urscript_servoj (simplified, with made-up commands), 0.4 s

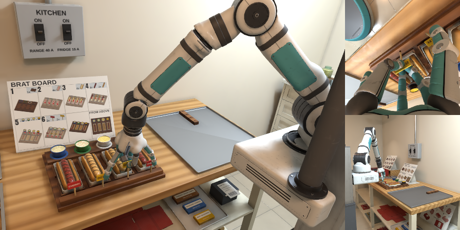R joints -55 38 102 -15 34 67, 417 442 108, 18 0 -98, 98 0 18, 1, tips 0 -6 145, 89 -29 145, 5 8 147, -6 7 148, -89 -29 145. Torso joints 762. Base. Camera -286 757 688, 74 -51 -44, -53 -84 9
servoj([-0.9532, 0.6657, 1.7818, -0.2584, 0.5997, 1.1626])
rq_move(254)
set_thumb([0.000, -0.006, 0.145])
set_index([0.089, -0.029, 0.145])
set_middle([0.005, 0.008, 0.147])
set_ring([-0.006, 0.007, 0.148])
set_little([-0.089, -0.029, 0.145])
set_torso([0.762])
set_base([0.000, 0.000, 0.0000])

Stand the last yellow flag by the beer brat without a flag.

servoj([-0.9447, 0.6802, 1.7822, -0.2344, 0.5781, 1.1316])
rq_move(255)
set_thumb([-0.001, 0.008, 0.136])
set_index([0.090, -0.029, 0.145])
set_middle([-0.005, -0.007, 0.135])
set_ring([0.003, -0.004, 0.139])
set_base([0.000, 0.000, -0.0002])
